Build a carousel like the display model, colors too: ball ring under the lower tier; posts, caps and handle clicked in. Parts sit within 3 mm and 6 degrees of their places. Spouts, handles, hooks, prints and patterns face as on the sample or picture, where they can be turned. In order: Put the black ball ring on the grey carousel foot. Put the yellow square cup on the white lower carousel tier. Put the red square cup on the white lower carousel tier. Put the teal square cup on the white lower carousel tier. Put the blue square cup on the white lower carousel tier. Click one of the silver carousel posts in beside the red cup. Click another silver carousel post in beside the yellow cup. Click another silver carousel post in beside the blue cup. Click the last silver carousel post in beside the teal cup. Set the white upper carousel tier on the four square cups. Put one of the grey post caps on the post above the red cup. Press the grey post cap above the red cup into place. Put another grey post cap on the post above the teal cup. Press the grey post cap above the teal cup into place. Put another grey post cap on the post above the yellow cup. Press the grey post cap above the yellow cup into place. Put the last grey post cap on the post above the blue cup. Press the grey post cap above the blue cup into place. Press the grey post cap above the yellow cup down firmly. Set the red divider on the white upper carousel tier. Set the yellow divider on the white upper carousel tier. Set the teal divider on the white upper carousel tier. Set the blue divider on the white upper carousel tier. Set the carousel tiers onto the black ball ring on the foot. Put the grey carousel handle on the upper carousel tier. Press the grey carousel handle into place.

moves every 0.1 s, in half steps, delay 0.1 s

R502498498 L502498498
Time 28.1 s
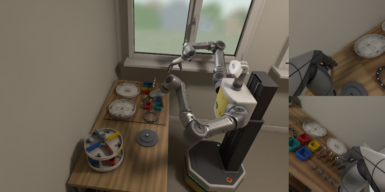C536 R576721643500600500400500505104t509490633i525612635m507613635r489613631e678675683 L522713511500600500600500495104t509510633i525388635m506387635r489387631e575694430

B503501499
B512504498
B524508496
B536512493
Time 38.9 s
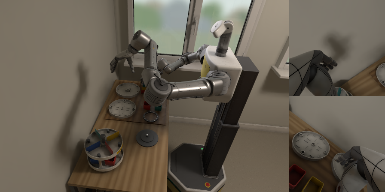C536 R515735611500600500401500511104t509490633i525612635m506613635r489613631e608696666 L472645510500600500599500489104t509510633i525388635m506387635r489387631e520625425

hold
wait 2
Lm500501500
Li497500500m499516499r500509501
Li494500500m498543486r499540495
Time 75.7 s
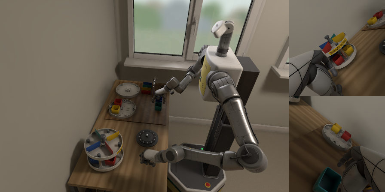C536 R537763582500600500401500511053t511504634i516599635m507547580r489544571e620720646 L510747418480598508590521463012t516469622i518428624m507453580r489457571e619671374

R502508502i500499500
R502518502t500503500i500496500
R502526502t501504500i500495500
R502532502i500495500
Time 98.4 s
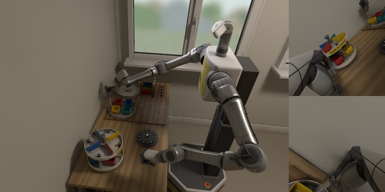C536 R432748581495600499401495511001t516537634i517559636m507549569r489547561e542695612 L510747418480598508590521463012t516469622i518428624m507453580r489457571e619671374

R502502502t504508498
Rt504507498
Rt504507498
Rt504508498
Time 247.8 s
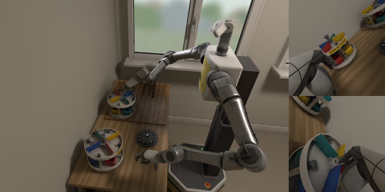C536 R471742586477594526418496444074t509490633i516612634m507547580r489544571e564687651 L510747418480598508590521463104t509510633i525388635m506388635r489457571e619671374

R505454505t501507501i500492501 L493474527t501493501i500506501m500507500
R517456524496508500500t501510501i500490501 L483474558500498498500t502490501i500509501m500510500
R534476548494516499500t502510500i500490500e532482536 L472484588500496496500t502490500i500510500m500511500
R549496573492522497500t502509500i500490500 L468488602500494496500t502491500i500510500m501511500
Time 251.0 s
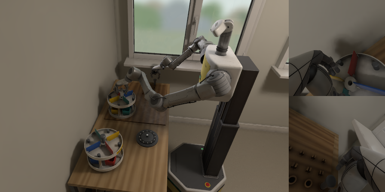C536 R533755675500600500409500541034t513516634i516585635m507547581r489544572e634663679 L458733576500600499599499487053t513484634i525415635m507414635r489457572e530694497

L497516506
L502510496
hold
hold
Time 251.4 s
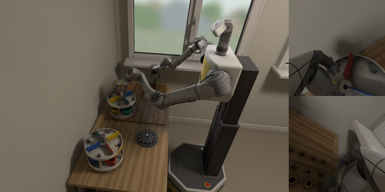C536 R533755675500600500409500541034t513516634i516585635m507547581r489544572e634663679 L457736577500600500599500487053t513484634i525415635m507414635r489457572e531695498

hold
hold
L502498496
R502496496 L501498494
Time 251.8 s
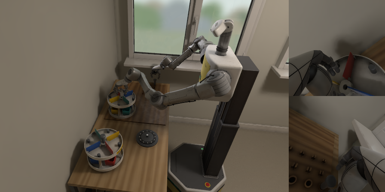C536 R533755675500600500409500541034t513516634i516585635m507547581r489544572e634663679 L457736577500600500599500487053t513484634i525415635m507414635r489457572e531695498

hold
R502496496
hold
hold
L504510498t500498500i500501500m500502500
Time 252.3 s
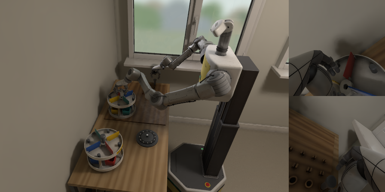C536 R533754675500600500409500541034t513516634i516585635m507547581r489544572e634663679 L457736577500600500599500487053t513484634i525415635m507414635r489457572e530695498

L504524496t501495500i500505500m500505500e500502502
L502540496502500500500m500505500e496496496
L500548496t501496500i500504500m500505500e496496500
L502540496t501496500i500504500m500505500
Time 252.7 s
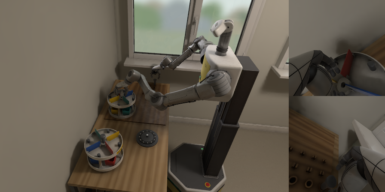C536 R533754675500600500409500541034t513516634i516585635m507547581r489544572e634663679 L457743577500600500599500487045t514480634i525419635m507419635r489457572e530695497

L504526498i501504500m500505500
L504510498t500497500i501504500m500505500
Lt500501500i500504500m500499500
L502502498500500498500t500492499m500504499r500500499
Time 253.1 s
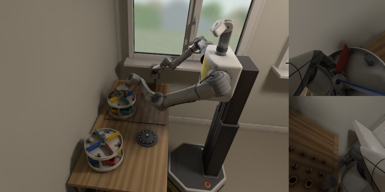C536 R533754675500600500409500541034t513516634i516585635m507547581r489544572e634663679 L457747577500600500599500487038t514477634i526423635m507423636r489457572e531696497

Lt502473493i498512497m499514495r500500497
Lt505457483i498520493m499522491r500500497
Lt506453479i497523492m499523489r500500497
Lt506453479i497524492m499525489r500500497
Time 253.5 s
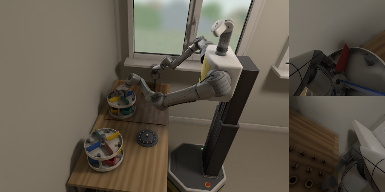C536 R533754674500600500409500541034t513516634i516585635m507547581r489544572e634663679 L457748577500600500599500487034t514475634i526425635m507425635r489457569e531696498

Lt506453479r500500497
L502498496t506454479r500500497
L502488496t506454479m499524490r500500497
L505476493t505454479r500499497
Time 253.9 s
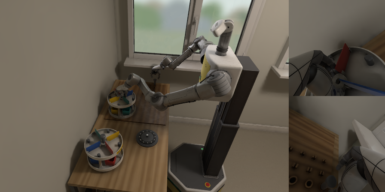C536 R533754675500600500409500541034t513516634i516585635m507547581r489544572e634663679 L457748577501600500599499487033t515474634i525425635m507425635r489457565e531696497

L521464473t505454479r500499497
L540454447t505454479m498525489
L555464423t505454479r500499498e502534415
L562464410t505454479e509536408
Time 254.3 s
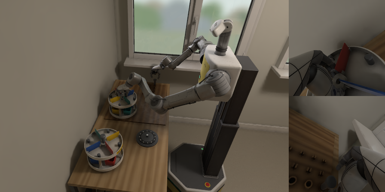C536 R532755675500600500409500541034t513516634i516585635m507547581r489544572e634662679 L462742569500600500599500487033t515474634i525425635m508425635r489456562e531702484

L564472406t505454479r500499499e518536409
L562478410t505454479r500498499e522532415
L564482410500498498500t505454479e527530416
L564482410t505454479e531526418
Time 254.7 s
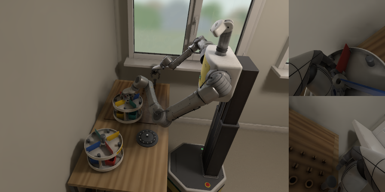C536 R533754674500600500409500541034t513516634i516585635m507547581r489544572e634662679 L474739552500600501599500487033t515474634i525425635m508425635r489454561e535708469

L564482408t505454479e533522418
L564482406t505454479e537518417
L564482406t505454479e539514417
L564482408498498500500t505454479e541508419
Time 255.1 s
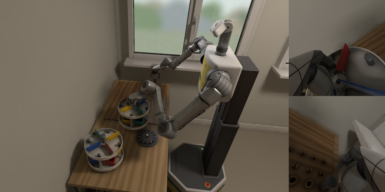C536 R533754674500600500409500541034t513516634i516585635m507547581r489544572e634662679 L489737531500600501599500488033t515474634i525425635m508425635r489453560e545715445

L564482410t505454479e545506420
L564480408t505454479e549502418
L566482408t505454479e553498415
L564484410t505454479e557494417
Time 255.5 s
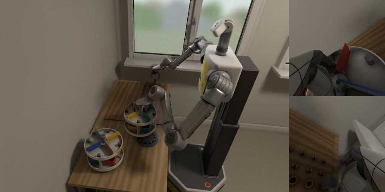C536 R533755674500600500409500541034t513516634i516585635m507547581r489544572e634663679 L502734511499600501599501489033t515474634i525425635m508425635r489453560e557716427

L553496423t505454479e554492429
L541506441t505454479e548494444
L522512465t505454479e533496468
L509512489t505454479e515500488
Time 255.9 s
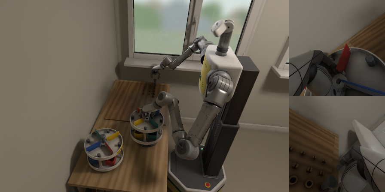C536 R533754674500600500409500541034t513516634i516585635m507547581r489544572e633663679 L512736497500600500599500489033t515474634i525425635m508425635r489453560e568715415

L502506498t505454479e502500498
Lt505454479e496500500
Lt505454479
Lt505454479
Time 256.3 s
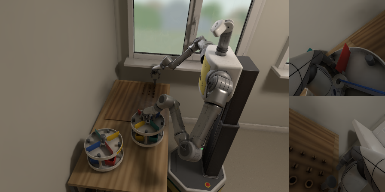C536 R532755675500600500409500541034t513516634i516585635m507547581r489544572e633663679 L512738496500600500599500489033t515474634i525425635m508425635r489453560e568715415

Lt505454479
Lt505454479
Lt505454479
L502496498t505454479
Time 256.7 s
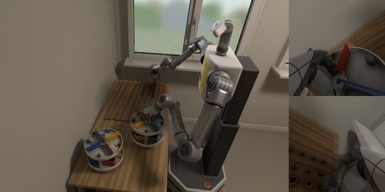C536 R533754674500600500409500541034t513516634i516585635m507547581r489544572e633663679 L512738496500600500599500489033t515474634i525425635m508425635r489453560e568715415

L502502496502500500500t505454479
L504510496t505454479
L504514498t505454479
L502516498t505454479
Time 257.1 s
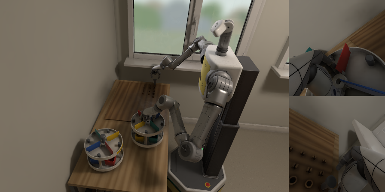C536 R533754674500600500409500541034t513516634i516585635m507547581r489544572e633663679 L512740496500600501599500489033t515474634i525425635m508425635r489453560e570715414

L502514498t505454479
Lt505454479
L504496500t505454479
L502494498t505454479
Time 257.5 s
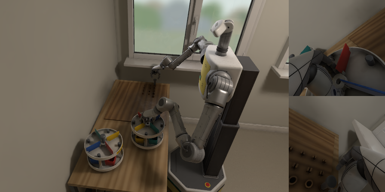C536 R533754674500600500409500541034t513516634i516585635m507547581r489544572e633663679 L512744496500600501599500489033t515474634i525425635m508425635r489453560e572716414

L502494498t505453479
Lt505454479
Lt505453478
Lt505453478
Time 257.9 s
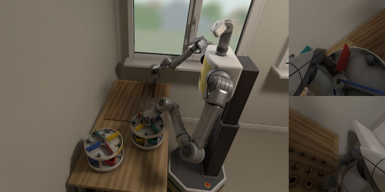C536 R533754674500600500409500541034t513516634i516585635m507547581r489544572e633663679 L512744496500600501599500489033t515474634i525425635m508425635r489453560e572716414

L502498498t503463487i498518495m498519493
L502496498t501487497i500506499m499507498
Lt500501500i500499500m501500500
Lm501500500
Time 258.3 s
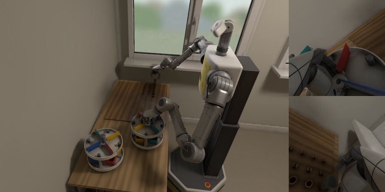C536 R533754675500600500409500541034t513516634i516585635m507547581r489544572e633663679 L512744496500600501599500489036t514476634i526424635m508424636r489453560e572716414

Li499499500m500499500
Lt500500499
Lt500502500i500497500m500497500
Lt499506500i500493500m500494499r500501503
Lt499508500i500490500m499491499r500503506
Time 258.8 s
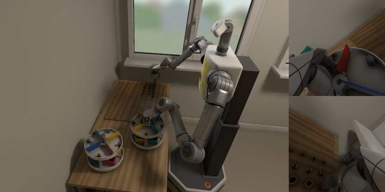C536 R533754675500600500409500541034t513516634i516585635m507547581r489544572e633663679 L512743496500600501599500489043t514479634i525420635m508420636r489453561e572716414

Lt499505500i500493500m499494500r500503507
Li500498500m499498500r500502507
R502498500t501502500i500498500 Lt500499500i500501500r500501505
R500508502t501505500i500495500 Li500502500
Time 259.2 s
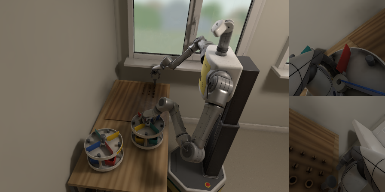C536 R533755675500600500409500541034t513516634i516585635m507547581r489544572e633663679 L512744496500600501599500489054t513484634i525414635m507415635r489457569e572716414

R501518506 Lr500500502
R500526504t501504500i500495500
R502528500t501503500i500495500
R502522498t501503500i500495500
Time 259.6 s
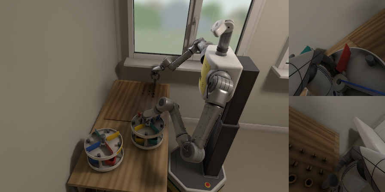C536 R532760676500600500409500541026t514521634i517579635m507547581r489544572e633668678 L512744496500600501599500489052t513483634i525415635m507415635r489457571e572716414

R502514498t501504500i500495500e496514496
Rt501504500i500495500e494500501
R502500498t501504500i500495500
Rt501504500i500495500
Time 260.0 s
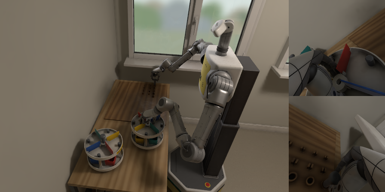C536 R532762676500600500409500541019t514526634i517574636m507547581r489544572e633669677 L512744496500600501599500489052t513483634i525415635m507415635r489457571e572716414

Rt500501500i499499500
Rt500506498i500494498m500500499r500500499
Rt501513497i502487496m500500496r500500497
R502494498t501518496i502483495 L502492498t500502500i500498500m500498500
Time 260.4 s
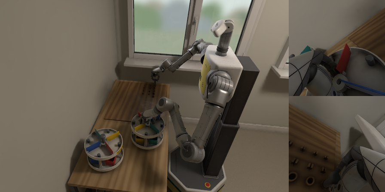C536 R532762676500600500409500541017t515527634i517572635m507547579r489544571e633669677 L512744496500600501599500489052t513483634i525415635m507415635r489457571e572716414

R502476498t501517496m500500497r500500497 L502460498t499505500i500495500m500495500
R502460498t501517496m500500497r500500497 L498426496t499506500i500494500m500494500e458480505
R502454498t501517496m500500497r500500497 L477422489t499505500e448470500
R501456494t501517496m500500497r500500497 L456436481e449466496
